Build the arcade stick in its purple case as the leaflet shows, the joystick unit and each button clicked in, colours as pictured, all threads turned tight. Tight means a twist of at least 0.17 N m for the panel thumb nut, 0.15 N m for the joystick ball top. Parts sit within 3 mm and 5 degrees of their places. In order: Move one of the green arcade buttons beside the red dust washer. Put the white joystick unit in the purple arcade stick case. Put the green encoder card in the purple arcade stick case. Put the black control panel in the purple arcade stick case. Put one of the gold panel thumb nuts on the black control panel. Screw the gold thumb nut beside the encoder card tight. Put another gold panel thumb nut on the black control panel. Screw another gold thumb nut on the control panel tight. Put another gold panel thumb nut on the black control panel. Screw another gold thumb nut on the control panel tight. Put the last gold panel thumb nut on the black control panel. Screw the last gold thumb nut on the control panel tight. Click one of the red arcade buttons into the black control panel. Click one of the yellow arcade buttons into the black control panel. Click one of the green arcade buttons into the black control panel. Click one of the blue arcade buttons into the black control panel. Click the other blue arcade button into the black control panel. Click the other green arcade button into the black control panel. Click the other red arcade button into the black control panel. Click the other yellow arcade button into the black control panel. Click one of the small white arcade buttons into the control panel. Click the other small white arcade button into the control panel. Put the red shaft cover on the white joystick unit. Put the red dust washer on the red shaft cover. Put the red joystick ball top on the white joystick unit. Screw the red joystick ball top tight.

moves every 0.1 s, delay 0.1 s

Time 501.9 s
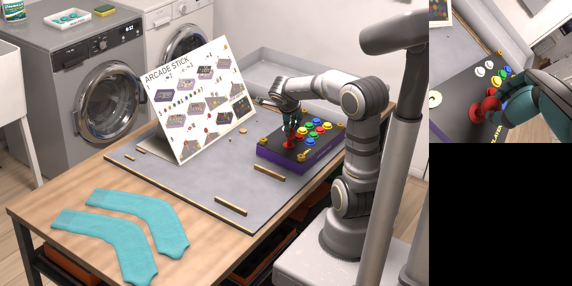C534 R562726609500600501561500579023t511520604i517555606m504556606e588651524

R500501500499524500500
R501501499499525500500
R501501499500526500500t508523493i499484494m500490496
R500502499500526500500
R500502500500526500500t513523493
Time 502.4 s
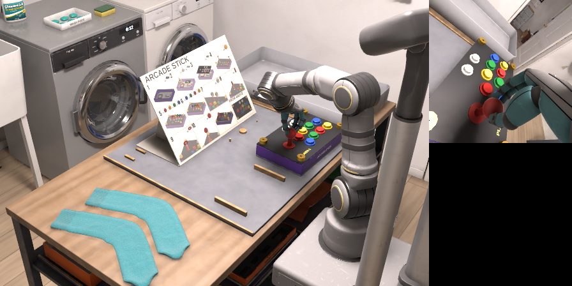C534 R562726609500600501587500549022t504520603i518553605m503556605e585652533

R500502499499526500500
R500502499499526500500t517524493i499486495m500491497
R500502499499526500500e495509523
R499502500499525500500t519524492
R499502500500518500500
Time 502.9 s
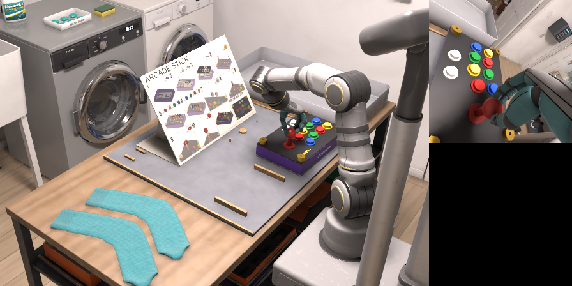C534 R563726609500600500599500515021t503521603i519553605m503556605e583656541

Rt521524492i498486495
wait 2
Ri498484494
Rt515518496i498488496m500493498
Rt506506499i499496499m500498499
Rt500499500i500501500m500501500
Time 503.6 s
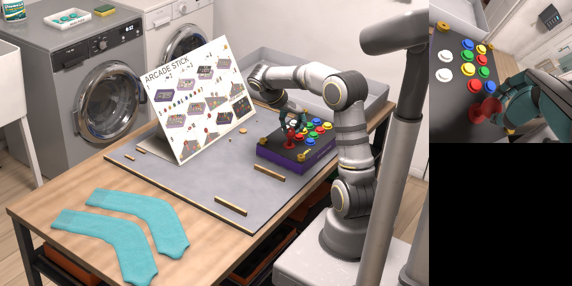C534 R563725609501600501599499511020t503521603i520553605m502555605e582656543

Rt500499500i500502500m500502500
Rt501498500i500502500m500502500
Rt502497500i499502500m500503500
Rt503494500i499507500m500506500
Rt507489501i499513500m501512500
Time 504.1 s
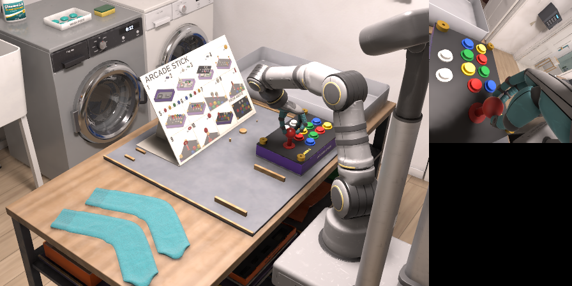C534 R562726609500600501599500510028t503518603i519557605m502560605e582657543

Rt507492502i498514500m501510500
Rt506496501i499508500m501505500
Rt504500501i499501500
hold
hold
Rt501500500
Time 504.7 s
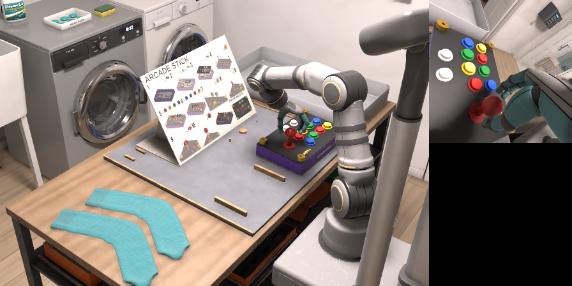C534 R562726608500600501600500510043t512511605i518567605m504567605e582657543

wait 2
Rt501505500i500495500m500495500
hold
Ri500495500m500495500
Rt500505500i500495500m500495500
Rt500504500i500495500m500495500
Rt500505500i500495500m500495500
Rt500505500i500495500m500495500
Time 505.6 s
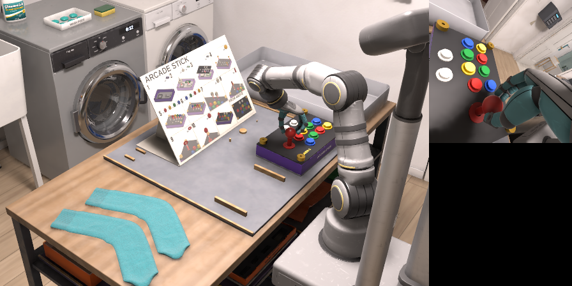C534 R562726608500600501600500510030t513517605i518560605m504560605e582657543

Rt500500499i500499500m500495500
Rt501509498i500494499m500497499
Rt503528490i499482494m500492496
Rt505543479i499472488m500487494
Rt506546474i499469485m501484493
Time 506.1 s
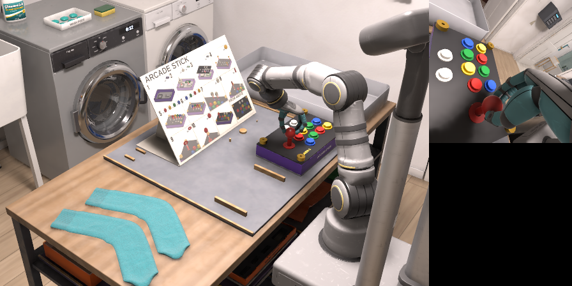C534 R562726608500600501600500510023t512521604i517557605m503557605e582657543

R500503501i499469484
R500507500i499468484m501482492
R500511501i499468484
R500515501
R500516501
